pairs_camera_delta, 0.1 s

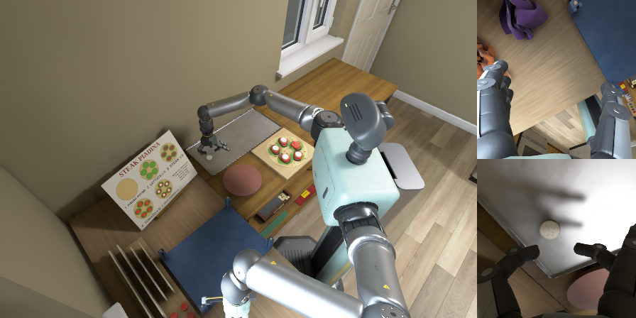R -164 -38 1540, 2 64 77, 95 -26 19, 44, tips 0 -32 129, 23 100 132, 0 30 130, -23 103 129. L -5 458 818, -1 64 77, -3 -77 64, 126, tips 0 76 145, 23 -74 147, 0 -74 147, -23 -74 147. Base. Camera 1216, 1 -64 -77

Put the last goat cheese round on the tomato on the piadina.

R: position x=-11 y=+17 z=+22 rotation rx=+0.0 ry=+0.0 rz=+0.6 grip=+1 thumb thumb_x=+0 thumb_y=+0 thumb_z=+0 index index_x=+0 index_y=+4 index_z=-4 middle middle_x=+0 middle_y=-1 middle_z=+0 ring ring_x=+0 ring_y=+0 ring_z=+0 | L: position x=+0 y=+0 z=+0 rotation rx=+0.0 ry=-0.1 rz=+0.0 | base forward=+0 left=+0 turn_left=+0.0
